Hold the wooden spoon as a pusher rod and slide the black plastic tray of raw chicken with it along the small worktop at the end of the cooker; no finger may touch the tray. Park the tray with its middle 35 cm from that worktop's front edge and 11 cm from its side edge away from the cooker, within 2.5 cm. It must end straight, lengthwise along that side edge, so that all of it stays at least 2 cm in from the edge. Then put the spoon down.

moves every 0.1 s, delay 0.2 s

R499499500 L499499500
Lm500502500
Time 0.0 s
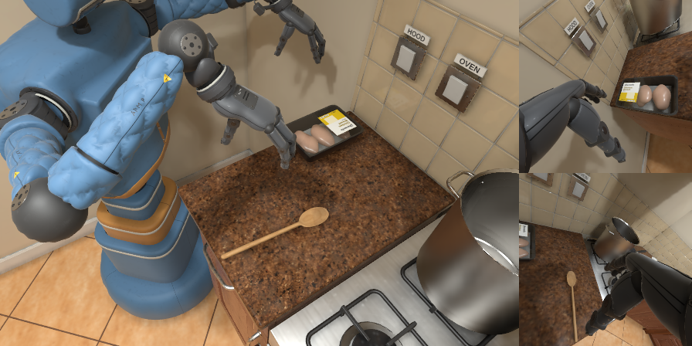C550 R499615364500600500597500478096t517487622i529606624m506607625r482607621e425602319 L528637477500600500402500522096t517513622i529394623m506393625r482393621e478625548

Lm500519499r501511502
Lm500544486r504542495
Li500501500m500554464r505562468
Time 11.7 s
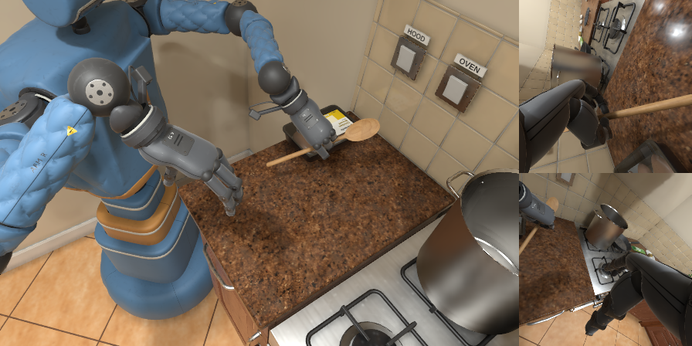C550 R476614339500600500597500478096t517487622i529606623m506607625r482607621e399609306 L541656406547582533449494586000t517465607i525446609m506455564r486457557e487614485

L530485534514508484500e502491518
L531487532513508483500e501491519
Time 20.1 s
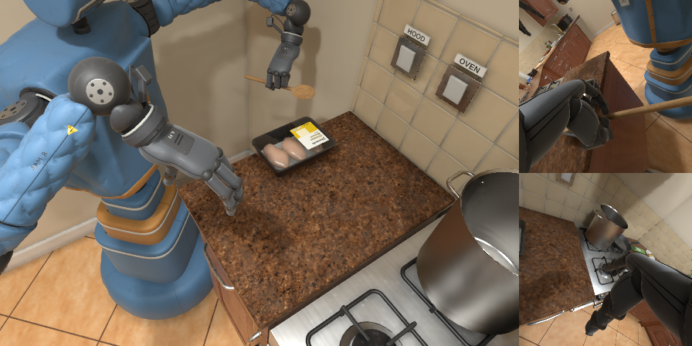C550 R476614339500600500597500478096t517487622i529606623m506607625r482607621e399609306 L512668480499600503545498589000t517467608i524447609m506455564r486457557e475618553

L473521505507510518500
L478525500505507513500
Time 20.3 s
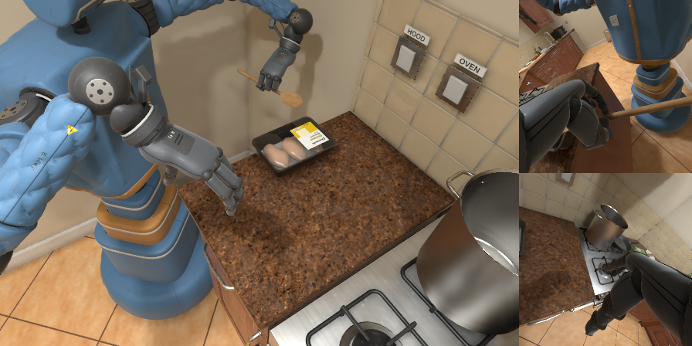C550 R476614339500600500597500478096t517487622i529606623m506607625r482607621e399609306 L504672482483598508553502585000t517467608i524447609m506455564r486457557e476620551

L484523497503504507500e506509489
L490517497
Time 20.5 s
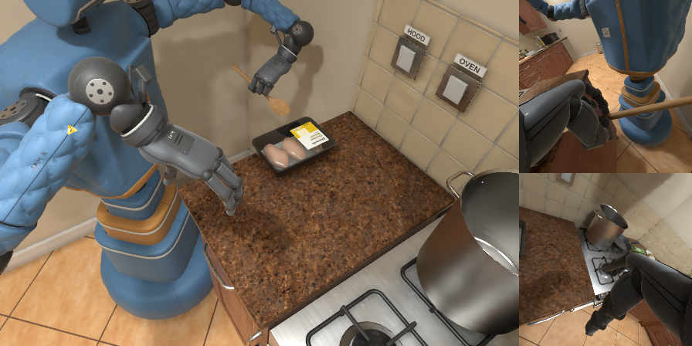C550 R476614339500600500597500478096t517487622i529606623m506607625r482607621e399609306 L498676484470594515559506580000t517467608i524447609m506455564r486457557e478623548

L496508498
hold
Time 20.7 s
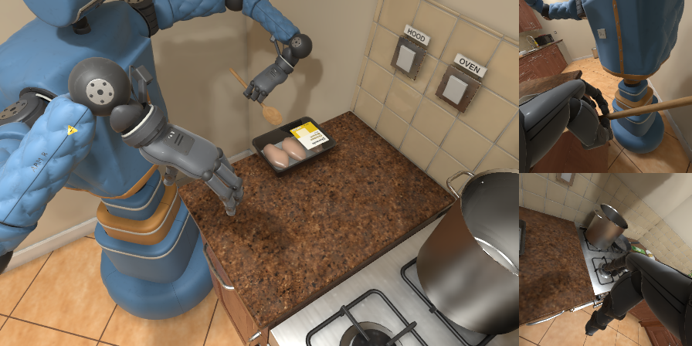C550 R476614339500600500597500478096t517487622i529606623m506607625r482607621e399609306 L494682483464592519562508578000t517467608i524447609m506455564r486457557e479626546

hold
L499499500
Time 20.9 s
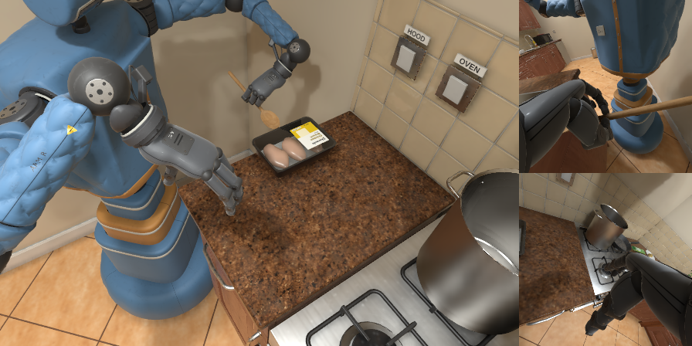C550 R476614339500600500597500478096t517487622i529606623m506607625r482607621e399609306 L493684483465592519562508578000t517467608i524447609m506455564r486457557e479626546

L499499500499500499500
L499500497497501498500
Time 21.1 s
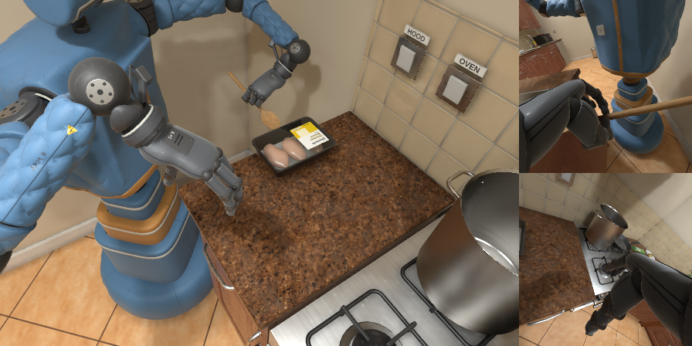C550 R476614339500600500597500478096t517487622i529606623m506607625r482607621e399609306 L493685483465592519562508578000t517467608i524447609m506455564r486457557e479627546

L500502494494502497500
L502504491492503496500
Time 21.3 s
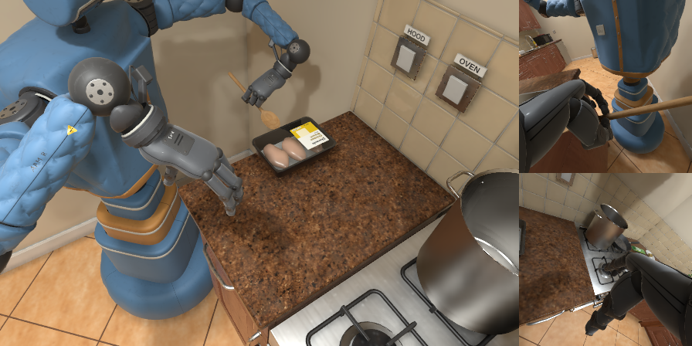C550 R476614339500600500597500478096t517487622i529606623m506607625r482607621e399609306 L493685483465592518562508578000t517467608i524447609m506455564r486457557e479627546

L503504489493503496500
L505501486495502498500
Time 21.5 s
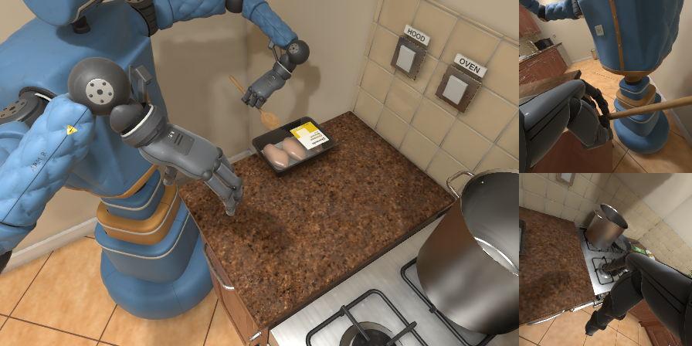C550 R476614339500600500597500478096t517487622i529606623m506607625r482607621e399609306 L494686481468594514564511576000t517467608i524447609m506455564r486457557e479627546

L507499485
L508499485
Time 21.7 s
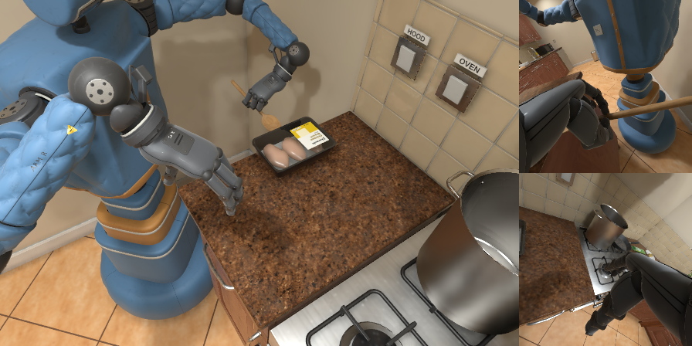C550 R476614339500600500597500478096t517487622i529606623m506607625r482607621e399609306 L495687478471595510566513574000t517467608i524447609m506455564r486457557e480628545

L509498484500500499500
L509498484
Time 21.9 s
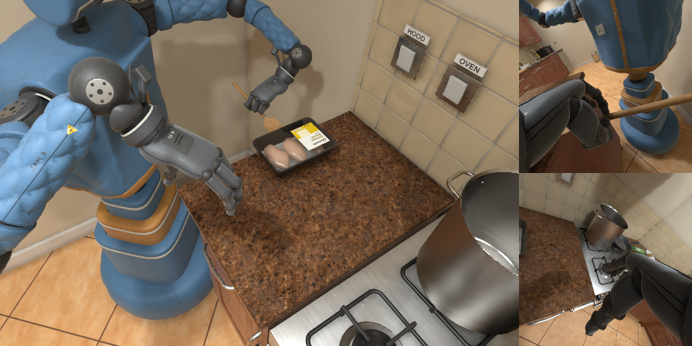C550 R476614339500600500597500478096t517487622i529606623m506607625r482607621e399609306 L497687474470595509566514574000t518467608i524447609m506455564r486457557e481629542

L508498485
L507499487
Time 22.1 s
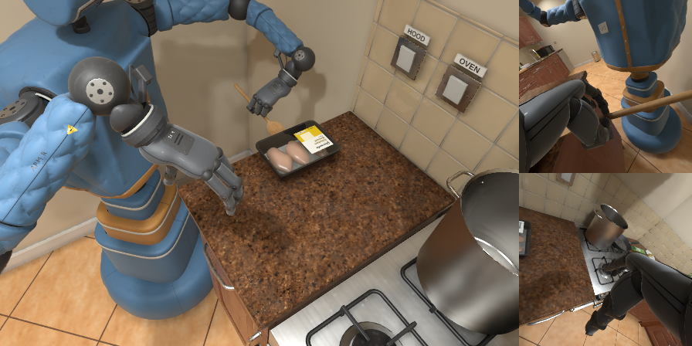C550 R476614339500600500597500478096t517487622i529606623m506607625r482607621e399609306 L499687471471595509566513574000t518467608i524447609m506455564r486457557e483630538

L506499489
L503498493
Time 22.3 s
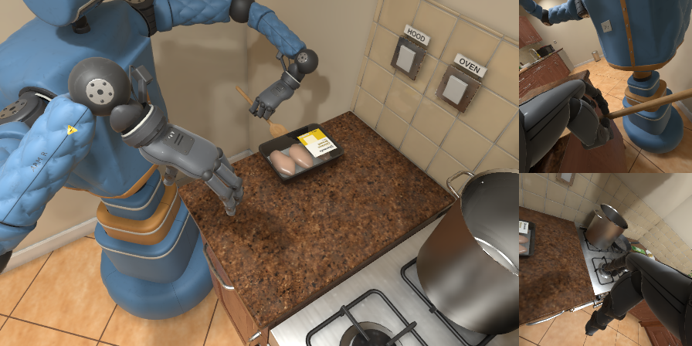C550 R476614339500600500597500478096t517487622i529606623m506607625r482607621e399609306 L501687468471595509566513574000t518467608i524447609m506455564r486457557e484630535

hold
hold
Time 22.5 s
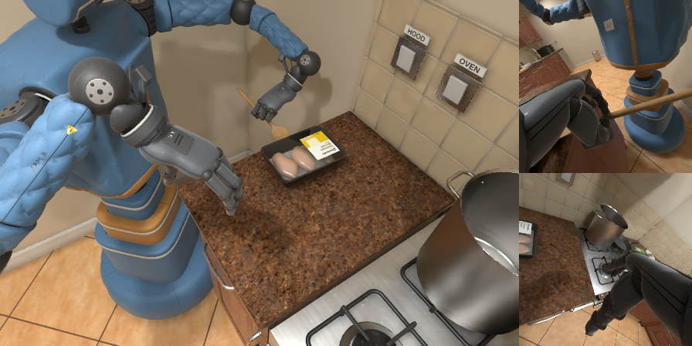C550 R476614339500600500597500478096t517487622i529606623m506607625r482607621e399609306 L502687465471595509566513574000t518467608i524447609m506455564r486457557e485630532

L499499501
L498499503e501497499
L494496509
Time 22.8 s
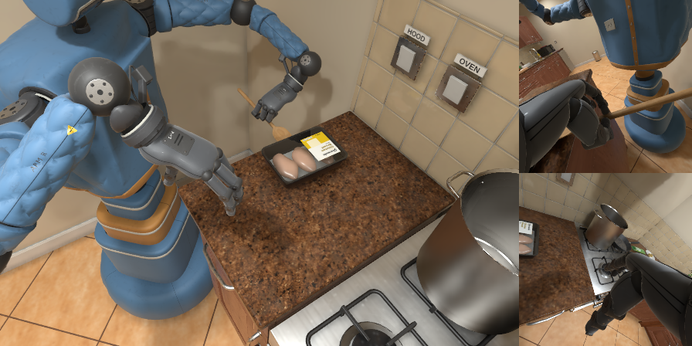C550 R476614339500600500597500478096t517487622i529606623m506607625r482607621e399609306 L502687465471595509566513574000t518467608i524447609m506455564r486457557e485630531

L490491515
L487486515
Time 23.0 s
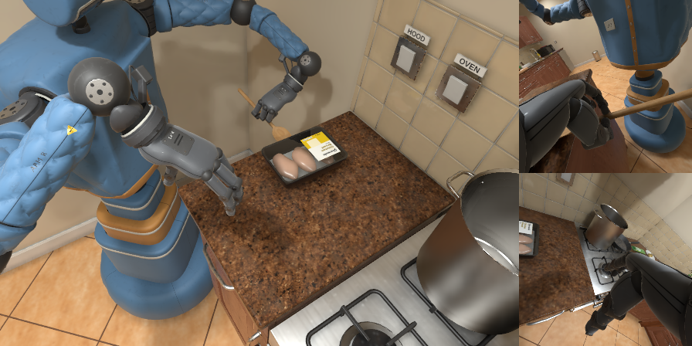C550 R476614339500600500597500478096t517487622i529606623m506607625r482607621e399609306 L502687465471595509566513574000t518467608i524447609m506455564r486457557e485630531

L484480510500499500500
L485472496500496500500
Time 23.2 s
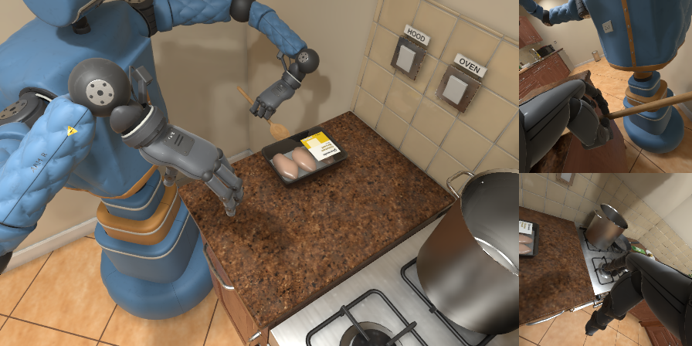C550 R476614339500600500597500478096t517487622i529606623m506607625r482607621e399609306 L500685468471595509566513574000t518467608i524447609m506455564r486457557e484629535

L487467481500493499500e500485501
L489471468500491499500e504485492
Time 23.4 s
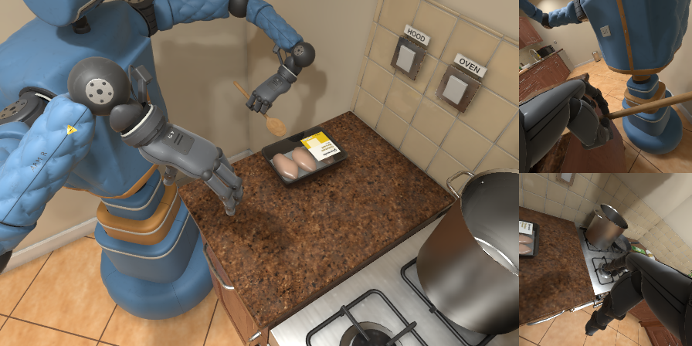C550 R476614339500600500597500478096t517487622i529606623m506607625r482607621e399609306 L497681470471595509566513574000t518467608i524447609m506455564r486457557e482627540

L492478460499490499500e506489486
L495488455499489499500e509494478
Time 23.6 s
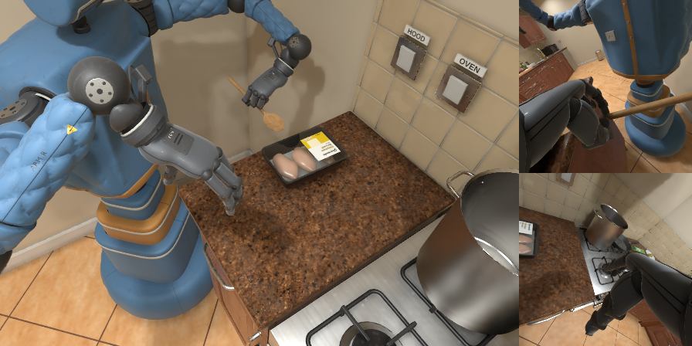C550 R476614339500600500597500478096t517487622i529606623m506607625r482607621e399609306 L495674467472596507562512578000t518467608i524447609m506455564r486457557e482624541

L497495452500489499500e510497473
L498500451500489499500e510499470
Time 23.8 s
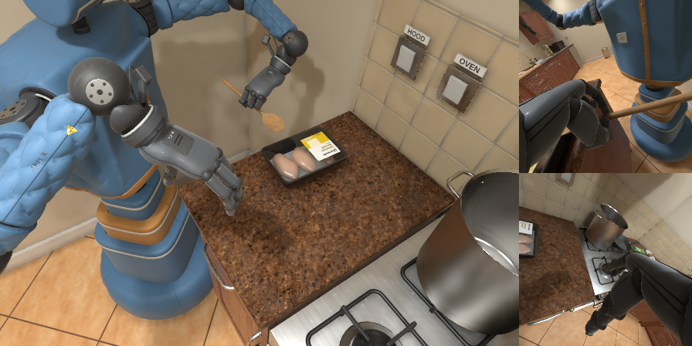C550 R476614339500600500597500478096t517487622i529606623m506607625r482607621e399609306 L493670458472596505556512582000t518467608i524447609m506455564r486457557e483621538

L499502450499489498500e509500469
L500502450499489498500e508497466
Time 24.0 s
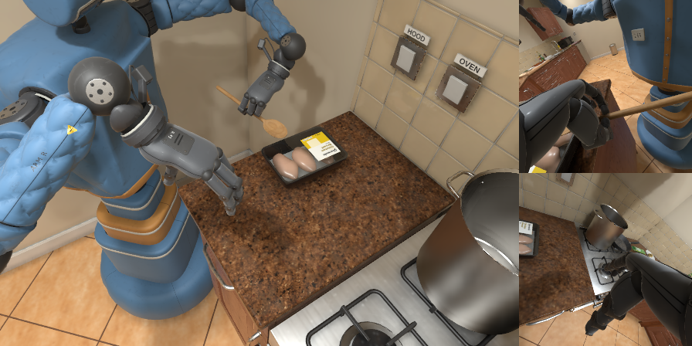C550 R476614339500600500597500478096t517487622i529606623m506607625r482607621e399609306 L492668447472596503549511586000t518467608i524447609m506455564r486457557e486620532

L499502450500489498500
L499501450500489498500
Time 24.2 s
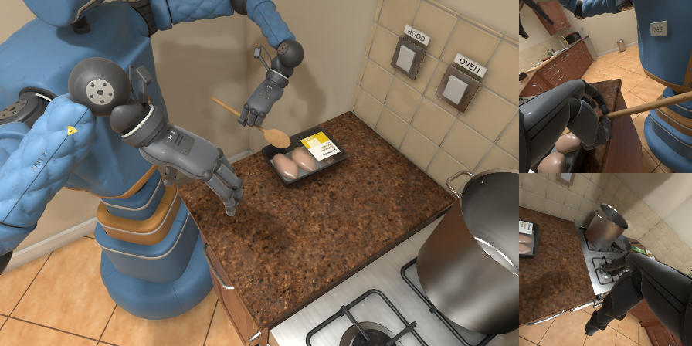C550 R476614339500600500597500478096t517487622i529606623m506607625r482607621e399609306 L492669435473596500542511590000t518467608i524447609m506455564r486457557e487619525

L499502450499489498500
L500502451499489498500e501496461
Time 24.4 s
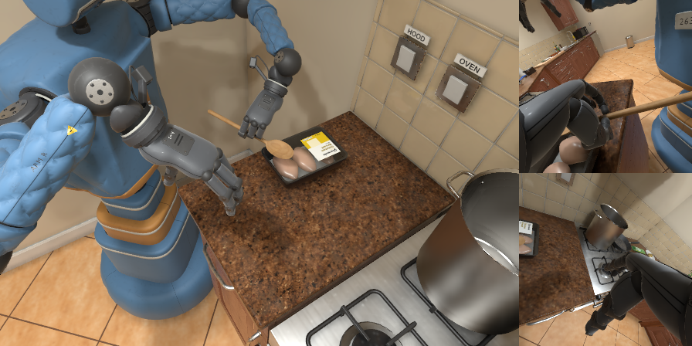C550 R476614339500600500597500478096t517487622i529606623m506607625r482607621e399609306 L492670424474597499534510593000t518467608i524447609m506455564r486457557e489618517

L500503452500489498500e499495459
L500506456500489498500e497498462
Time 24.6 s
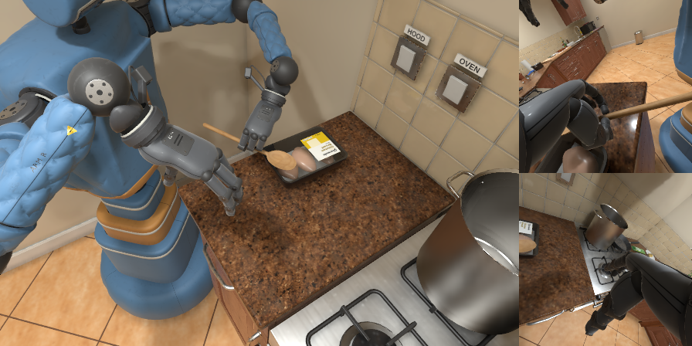C550 R476614339500600500597500478096t517487622i529606623m506607625r482607621e399609306 L492670413475597497527510596000t518467608i524447609m506455564r486457557e490618509

L500512462500491498500e496504465
L500518468499494498500e495509469
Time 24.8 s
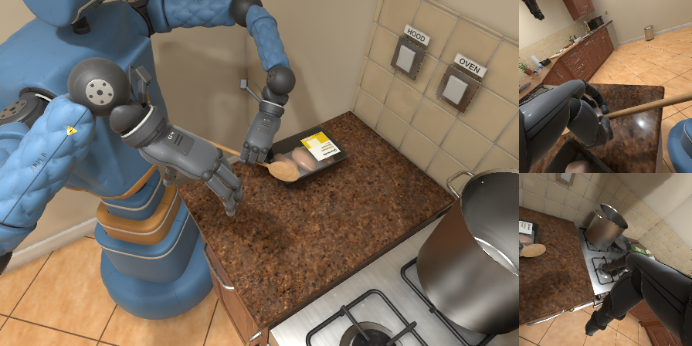C550 R476614339500600500597500478096t517487622i529606623m506607625r482607621e399609306 L492671402477597495519510598000t518467608i524447609m506455564r486457557e489616500

L500524473499496499500
L501523479
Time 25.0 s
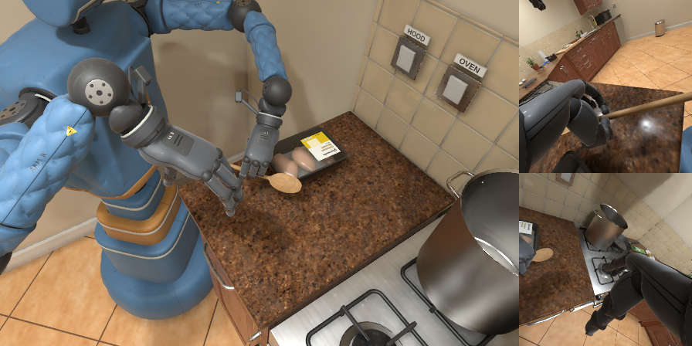C550 R476614339500600500597500478096t517487622i529606623m506607625r482607621e399609306 L492673393478597494512509599000t518467608i524447609m506455564r486457557e489617492

L500521485
L500517491
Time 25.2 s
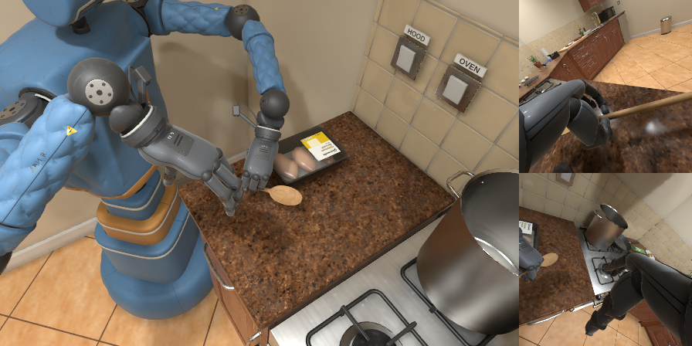C550 R476614339500600500597500478096t517487622i529606623m506607625r482607621e399609306 L492679386479597493509510599000t518467608i524447609m506455564r486457557e487620486

L500514497
L499513500
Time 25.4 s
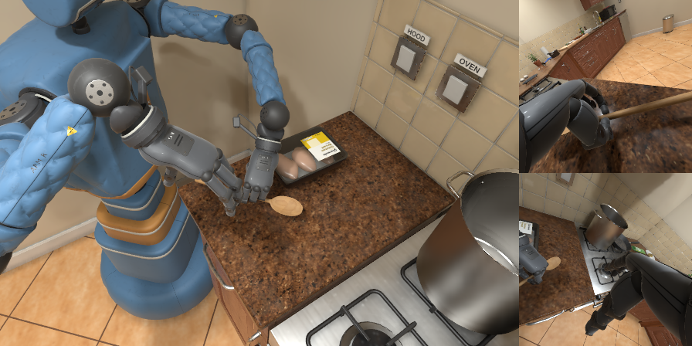C550 R476614339500600500597500478096t517487622i529606623m506607625r482607621e399609306 L493684382479597493509509599000t518467608i524447609m506455564r486457557e486624482

L499511501
L499506502
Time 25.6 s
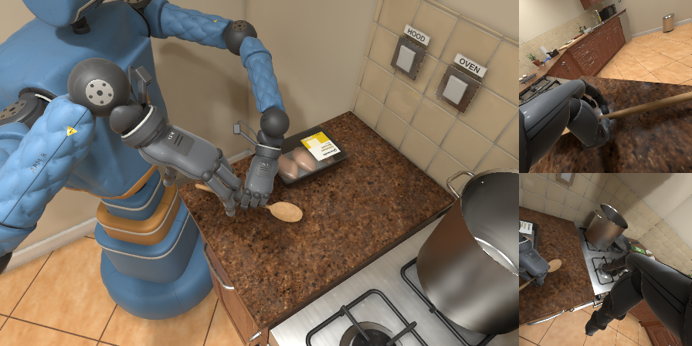C550 R476614339500600500597500478096t517487622i529606623m506607625r482607621e399609306 L493687381479597492509510599000t518467608i524447609m506455564r486457557e486627480

hold
hold
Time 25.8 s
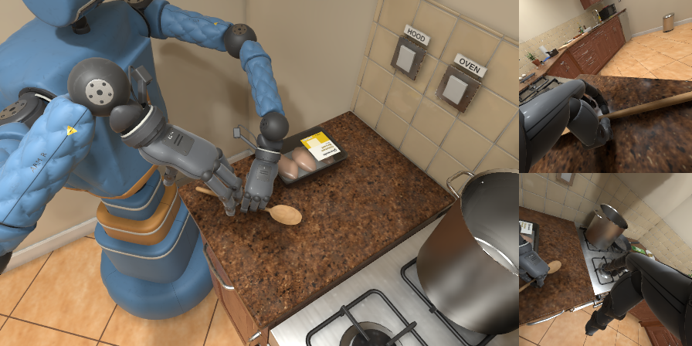C550 R476614339500600500597500478096t517487622i529606623m506607625r482607621e399609306 L493690381479597492509510599000t518467608i524447609m506455564r486457557e485629480

L499498501
Lt502491496i500508494
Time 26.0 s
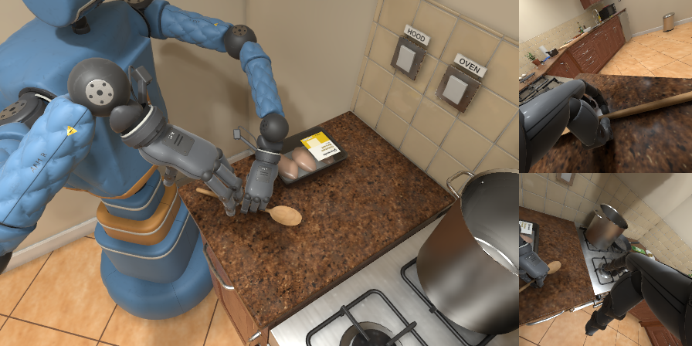C550 R476614339500600500597500478096t517487622i529606623m506607625r482607621e399609306 L493691381479597492509510599000t518467608i524447609m506455564r486457557e485629480

Lt501497499i500503498
Lt500501500i500499500
Lt500502500i500499500
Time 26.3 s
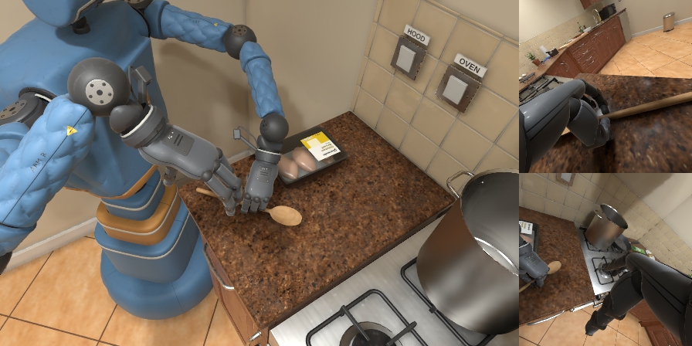C550 R476614339500600500597500478096t517487622i529606623m506607625r482607621e399609306 L493691381479598492509510599000t518467608i524447609m506455564r486457557e485629480

Lt500502500i500498500
Lt500503500i500498500
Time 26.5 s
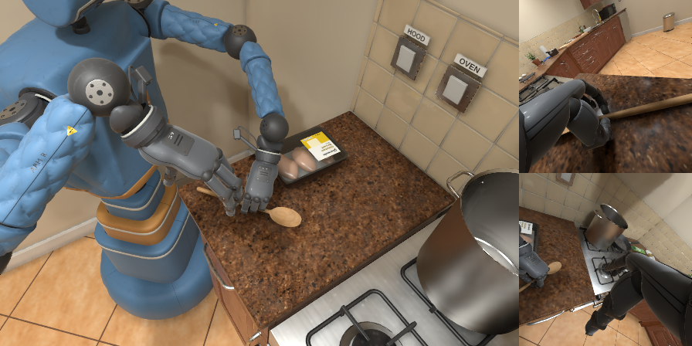C550 R476614339500600500597500478096t517487622i529606623m506607625r482607621e399609306 L493691381479598492509510599001t517467608i525446609m506455564r486457557e485629480

Lt500505500i501493500m500500502r500501501
Lt500510500i501487500m500501505r500501505
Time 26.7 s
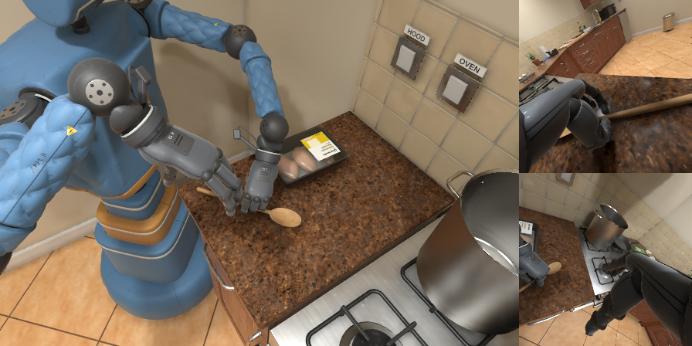C550 R476614339500600500597500478096t517487622i529606623m506607625r482607621e399609306 L493691381479597492509510599002t517469608i525445609m506455564r486457557e485629480

Lt500510501i501486500m500502507r500501505
Lt500505500i501491500m500501507r500501505
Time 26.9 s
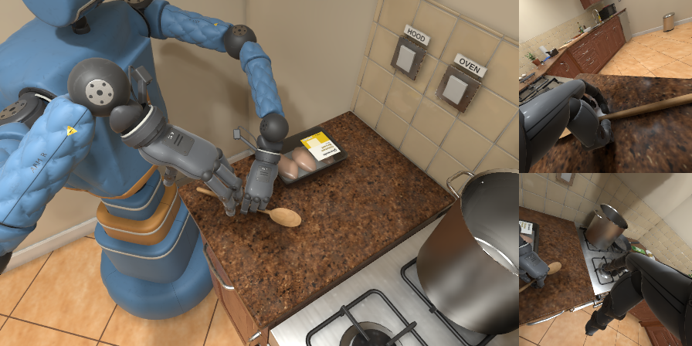C550 R476614339500600500597500478096t517487622i529606623m506607625r482607621e399609306 L493691381479597492509510599006t517471608i525442609m506455564r486457557e485629480

Lm500500505r500501505
Lm500499503r500501504
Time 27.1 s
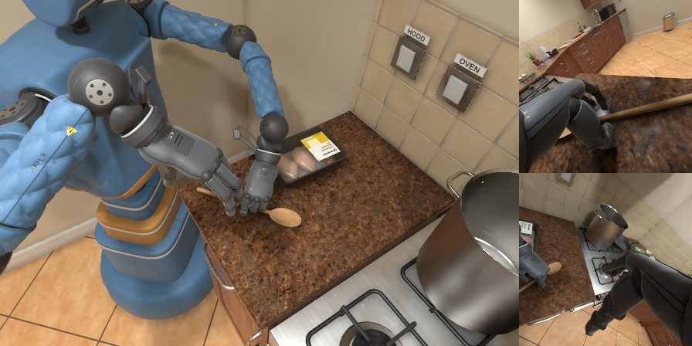C550 R476614339500600500597500478096t517487622i529606623m506607625r482607621e399609306 L493691381479598492509510599017t517478608i526433609m506456569r487458561e485629480

L499497502t500499500m500500502r500501503
L499490501
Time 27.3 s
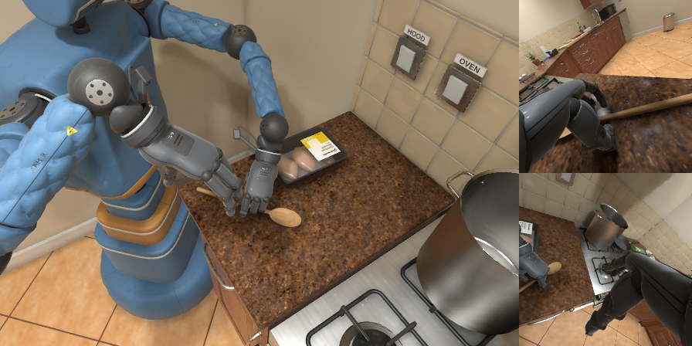C550 R476614339500600500597500478096t517487622i529606623m506607625r482607621e399609306 L493691381479598492509510599020t517479608i526429609m506457573r487459564e485629480

L499481501m500500501
L499473502e501483500
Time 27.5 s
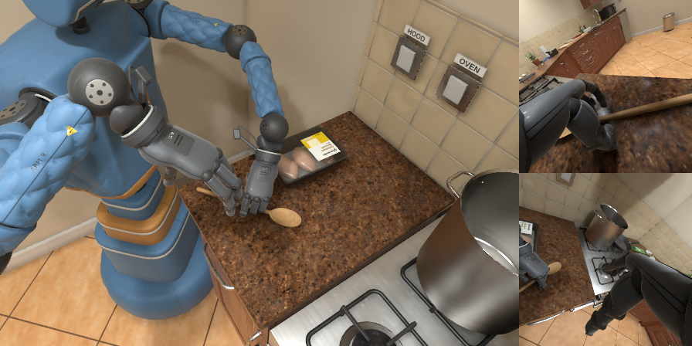C550 R476614339500600500597500478096t517487622i529606623m506607625r482607621e399609306 L493691381479597492509510599020t517479608i526429609m506456574r487459566e485629480

L498468503t500503500i500497500e501479502
L496466505t500508502i501492502e501479506
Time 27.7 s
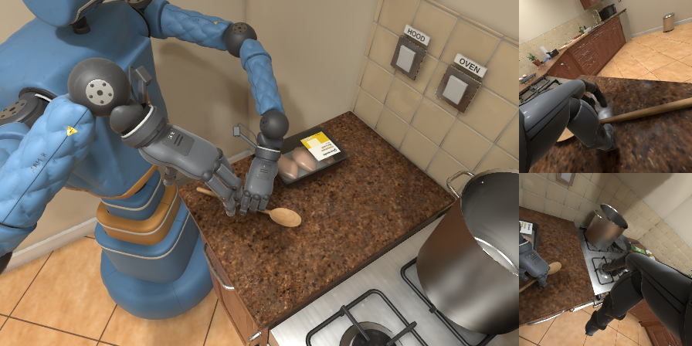C550 R476614339500600500597500478096t517487622i529606623m506607625r482607621e399609306 L493687381479598492509510599019t517479608i526429609m506456575r487460567e486627480

L494467509t500512508i501488508
L491467514t500510507
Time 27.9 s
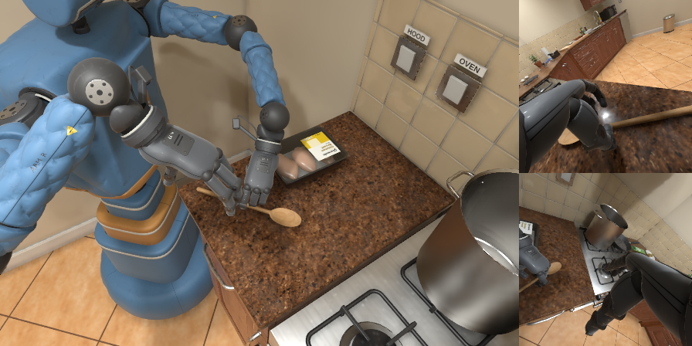C550 R476614339500600500597500478096t517487622i529606623m506607625r482607621e399609306 L493680381479598492509510599020t517479608i526428609m506456575r487460567e486622481

L488466518
L486467520
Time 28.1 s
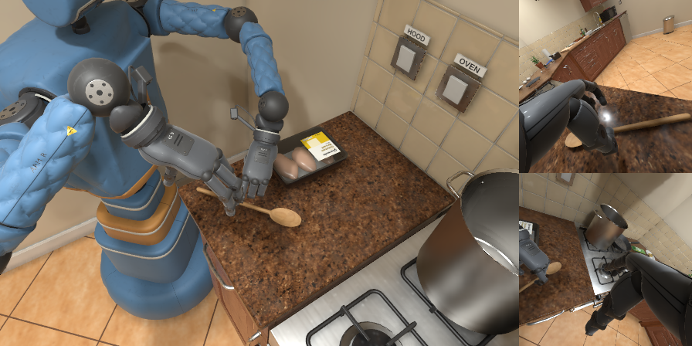C550 R476614339500600500597500478096t517487622i529606623m506607625r482607621e399609306 L491673383479598492509510599031t517486611i527421613m506456575r487460567e486617484

L486471520e500478518
L489478516e499483514
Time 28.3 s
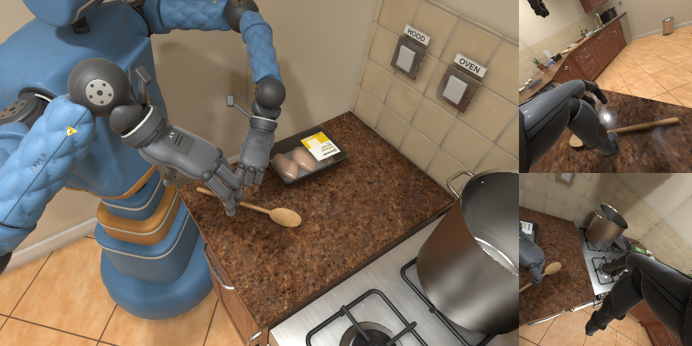C550 R476614339500600500597500478096t517487622i529606623m506607625r482607621e399609306 L489666386480598492509510599038t517491615i527416617m506456575r487460567e487612488

L492485512e500489509
L495492506
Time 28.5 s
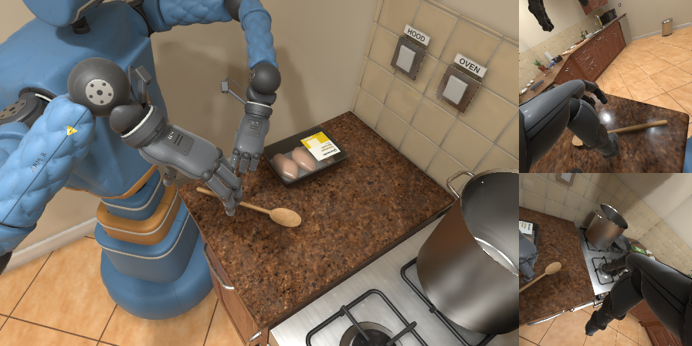C550 R476614339500600500597500478096t517487622i529606623m506607625r482607621e399609306 L486660390480598492509510599039t517492616i527416617m506456575r487460567e487606493

L498496503
hold
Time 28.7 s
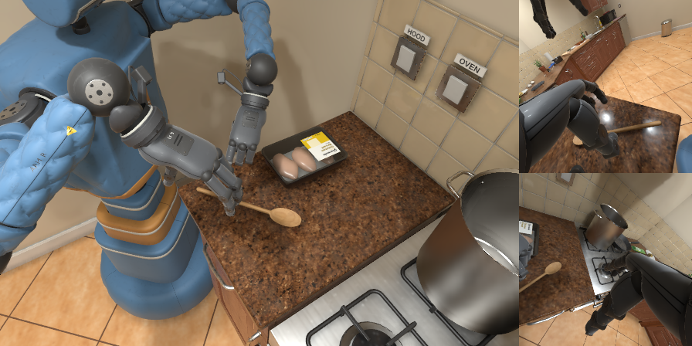C550 R476614339500600500597500478096t517487622i529606623m506607625r482607621e399609306 L485656393480598492509510599039t517492616i527416617m506456575r487460567e487603496

hold
hold
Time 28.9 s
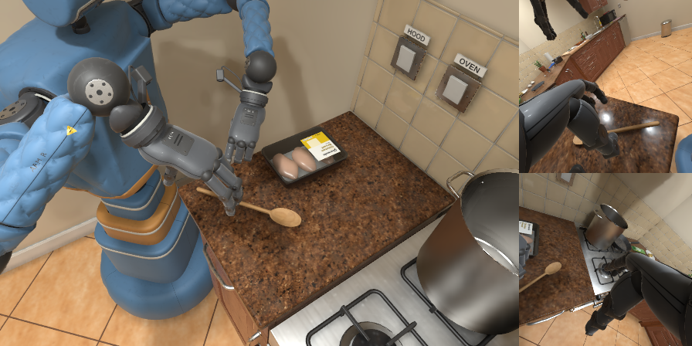C550 R476614339500600500597500478096t517487622i529606623m506607625r482607621e399609306 L484656393479598492509510599039t517492616i527416617m506456575r487460567e487603496

hold
hold
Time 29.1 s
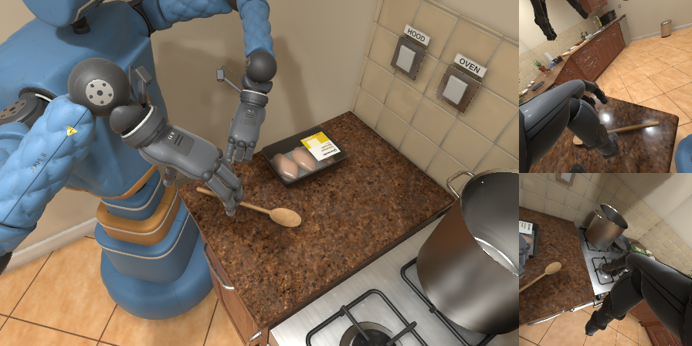C550 R476614339500600500597500478096t517487622i529606623m506607625r482607621e399609306 L484656393479598492509510599039t517492616i527416617m506456575r487460567e487603496

hold
hold
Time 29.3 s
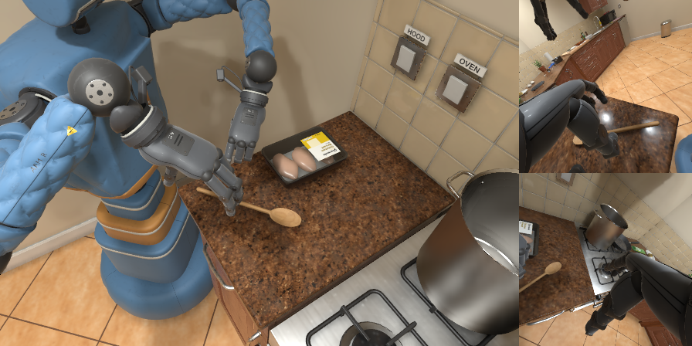C550 R476614339500600500597500478096t517487622i529606623m506607625r482607621e399609306 L484656393479598492509510599039t517492616i527416617m506456575r487460567e487603496

hold
hold
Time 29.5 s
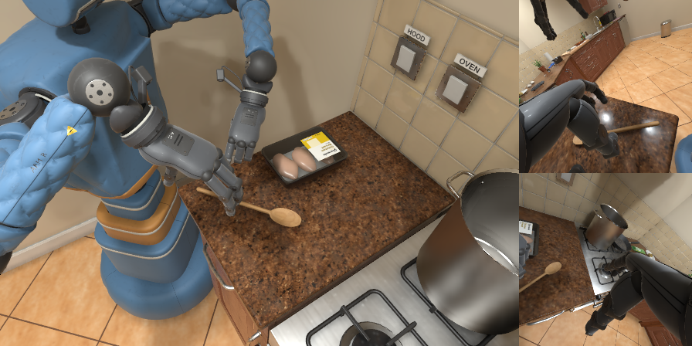C550 R476614339500600500597500478096t517487622i529606623m506607625r482607621e399609306 L484656393479598492509510599039t517492616i527416617m506456575r487460567e487603496

done
